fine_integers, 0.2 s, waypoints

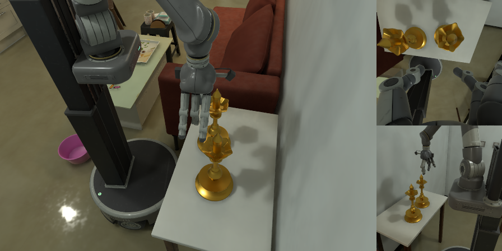R 434 -261 1112, 0 0 -100, -10 -100 0, 69, tips 0 -48 176, 30 125 157, 0 45 178, -30 119 162. Base. Camera 466 -830 1672, -8 66 -74, 100 8 -4
43387,-26116,111232,31374,-1538,16,6926,0,-4753,17597,3034,12484,15680,0,4503,17786,-3034,11868,16221,0,0,0

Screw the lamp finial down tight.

done
